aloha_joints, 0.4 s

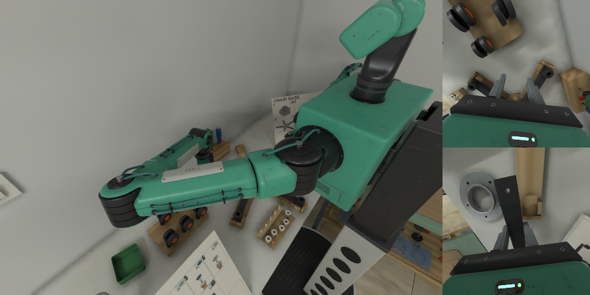R joints 74 58 -115 137 -118 72 -2, 299 -231 80, -12 1 -99, 99 -5 -12, 31. L joints 86 62 -104 124 78 -77 123, 453 284 167, 0 0 -100, 86 -51 0, 46. Torso joints 687. Base. Camera -91 595 852, 61 -46 -65, -64 -77 -5
[1.494, 1.089, -1.812, 2.167, 1.361, -1.340, 2.146, 0.42, 1.287, 1.010, -2.005, 2.388, -2.065, 1.249, -0.043, 0.28, 0.687, 0.000, 0.000, 0.000]

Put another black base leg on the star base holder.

[1.490, 1.089, -1.814, 2.167, 1.356, -1.336, 2.147, 0.42, 1.264, 0.684, -1.901, 2.221, -1.933, 1.287, 0.152, 0.00, 0.689, 0.000, 0.000, 0.000]
